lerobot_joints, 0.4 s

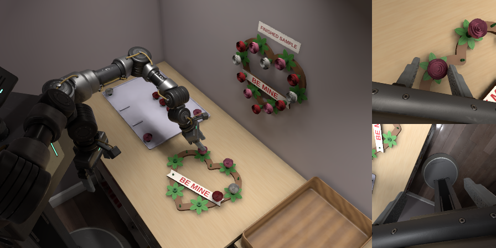R joints 135 0 -87 116 -69 41 -145, 316 20 419, 0 0 -100, 0 -100 0, 110. L joints 72 66 -90 103 -53 -32 130, 552 468 82, 47 10 -87, 21 -98 0, 54. Torso joints 772. Base. Camera 700 -454 1190, -16 67 -72, 98 22 -2
{"right_j1.pos": 135.3, "right_j2.pos": 0.2, "right_j3.pos": -86.5, "right_j4.pos": 115.9, "right_j5.pos": -69.0, "right_j6.pos": 41.2, "right_j7.pos": -144.8, "right_grip.pos": 100, "left_j1.pos": 71.5, "left_j2.pos": 65.7, "left_j3.pos": -89.9, "left_j4.pos": 103.1, "left_j5.pos": -52.9, "left_j6.pos": -31.6, "left_j7.pos": 129.9, "left_grip.pos": 49, "t1.pos": 772.0, "forward.pos": 0.0, "left.pos": 0.0, "turn_left.pos": 0.0}

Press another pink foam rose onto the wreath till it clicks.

{"right_j1.pos": 135.4, "right_j2.pos": 0.4, "right_j3.pos": -86.5, "right_j4.pos": 115.8, "right_j5.pos": -69.0, "right_j6.pos": 41.4, "right_j7.pos": -145.1, "right_grip.pos": 100, "left_j1.pos": 77.0, "left_j2.pos": 72.5, "left_j3.pos": -92.3, "left_j4.pos": 93.9, "left_j5.pos": -57.6, "left_j6.pos": -17.1, "left_j7.pos": 121.9, "left_grip.pos": 52, "t1.pos": 770.3, "forward.pos": 0.0, "left.pos": 0.0, "turn_left.pos": 0.0}
